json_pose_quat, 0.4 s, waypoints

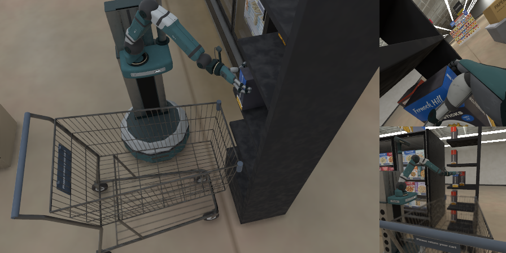R 572 511 1194, 19 98 -7, 98 -19 0, 96, tips 15 -37 106, 21 130 107, 4 131 108. Camera 1494 83 2229, -57 8 -82, 20 98 -5
{"arm": {"position": [0.572, 0.511, 1.194], "rotation": [0.436, -0.564, -0.465, -0.524], "gripper": 0.096, "thumb": [0.015, -0.037, 0.106], "index": [0.021, 0.130, 0.107], "middle": [0.004, 0.131, 0.108]}}

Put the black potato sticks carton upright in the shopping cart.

{"arm": {"position": [0.572, 0.517, 1.194], "rotation": [0.438, -0.563, -0.467, -0.523], "thumb": [0.015, -0.037, 0.105], "middle": [0.004, 0.131, 0.109]}}
